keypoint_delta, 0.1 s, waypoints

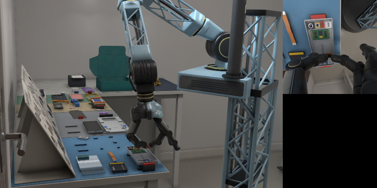R 41 469 1287, 10 100 1, 98 -10 17, 6, tips 0 -17 158, 30 94 176, 0 13 160, -30 100 175. Base. Camera 1336, 1 21 98, 100 -3 0

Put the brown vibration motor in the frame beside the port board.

R513510466506500502492501503t500504497i500500500m500493496r500500500 B500500500
